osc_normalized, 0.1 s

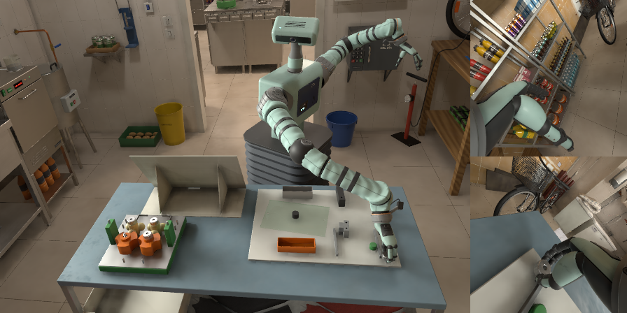R 642 -457 30, 0 0 -100, 65 -76 0, 22, tips 12 21 104, 20 56 106, 5 56 105. L 360 472 329, 0 0 -100, -100 0 0, 81, tips 13 10 103, 18 -89 104, 3 -89 105. Base. Camera 873 -1408 1003, -57 63 -53, 78 62 -9

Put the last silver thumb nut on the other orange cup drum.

[-0.002, -0.001, 0.030, 0.000, 0.000, 0.000, 0.81, 0.000, 0.000, 0.000, 0.000, 0.000, 0.000, 0.000, 0.000, 0.000, 0.000, 0.000, 0.000, 0.000, 0.000, 0.000, -1.00, 0.000, 0.000, 0.000, 0.000, 0.000, 0.000, 0.000, 0.000, 0.000, 0.000, 0.000, 0.000]
